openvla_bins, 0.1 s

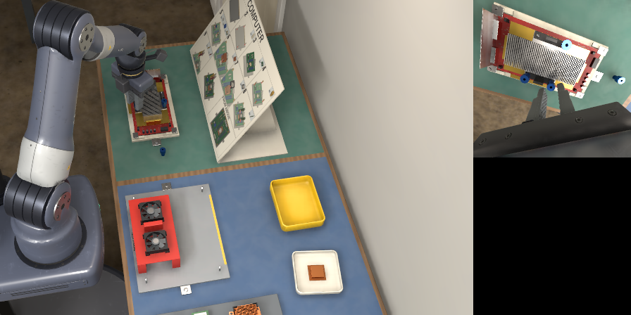R -271 -148 1816, -6 60 80, 74 56 -37, 22. Base. Camera 2269, 6 -59 -80

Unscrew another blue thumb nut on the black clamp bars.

128 129 129 128 128 128 51 128 128 128
